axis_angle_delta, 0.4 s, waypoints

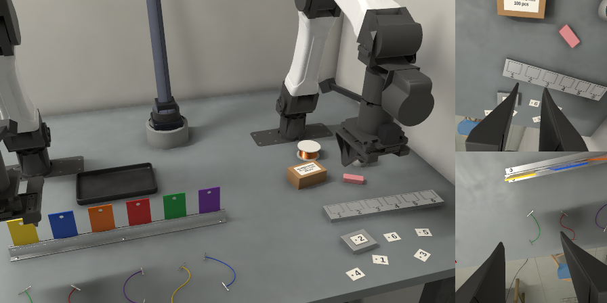R 397 -296 128, 6 1 -100, -2 100 1, 75. L 350 293 111, 0 2 -100, -6 100 2, 33. Camera 985 -131 582, -81 23 -53, 27 96 1

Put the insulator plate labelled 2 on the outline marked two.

left position: 10.6 -3.0 -8.1; rotation: -0.03 0.00 1.00 4.3
